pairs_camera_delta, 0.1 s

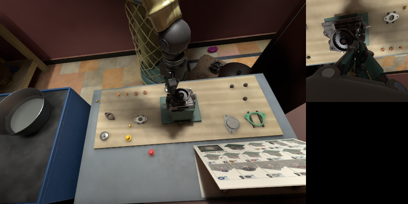R 80 -63 583, 11 47 87, -92 -29 27, 4. Camera 670, -10 -47 -87

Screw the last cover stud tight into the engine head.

position x=+2 y=+2 z=+0 rotation rx=+1.5 ry=+6.6 rz=+12.2 grip=-4
